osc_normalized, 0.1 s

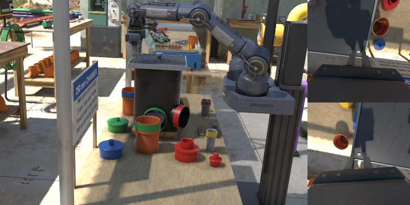R 645 -122 1080, 0 0 -100, -28 96 0, 25. L 644 116 1084, 0 0 -100, -4 100 0, 18. Base. Camera 467 1897 1420, 4 -95 -30, -100 -5 4

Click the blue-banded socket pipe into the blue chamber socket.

[0.002, -0.032, 0.061, -0.006, -0.003, 0.044, -0.19, -0.076, -0.012, 0.056, 0.016, 0.017, 0.047, 0.67, 0.000, 0.000, 0.000]
